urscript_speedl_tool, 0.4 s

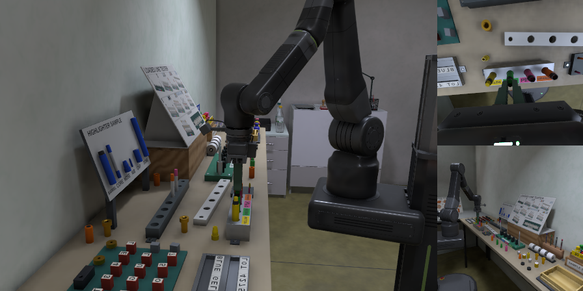R 51 318 899, 0 100 0, 12 0 99, 9. Base. Camera 437, 0 23 97, 100 0 0

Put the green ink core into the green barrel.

speedl(in_tool([0.000, 0.000, 0.023, -0.01, 0.00, 0.00]), a=5)
rq_move(200)
set_base([0.000, 0.000, 0.000])
